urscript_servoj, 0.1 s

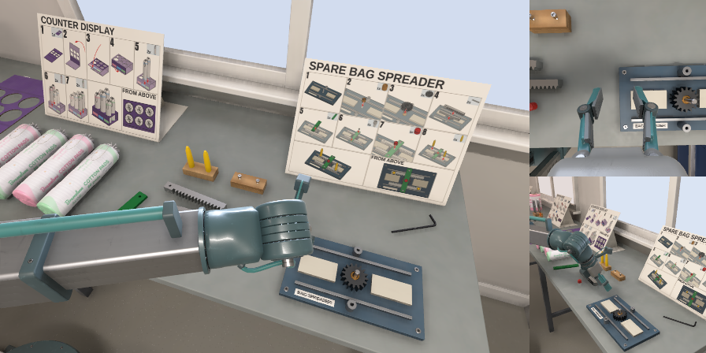R joints 64 90 157 150 26 -78 112, 490 -693 79, 47 -1 -88, 0 -100 1, 50. Torso joints 591. Base. Camera 178 -721 617, 64 18 -75, 29 -96 2
servoj([1.1230, 1.5691, 0.157, 0.150, 0.4493, -1.3539, 1.9634])
rq_move(122)
set_torso([0.591])
set_base([0.000, 0.000, 0.0000])

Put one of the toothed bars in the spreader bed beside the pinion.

servoj([1.0513, 1.5828, 0.147, 0.140, 0.3693, -1.5067, 1.7533])
rq_move(128)
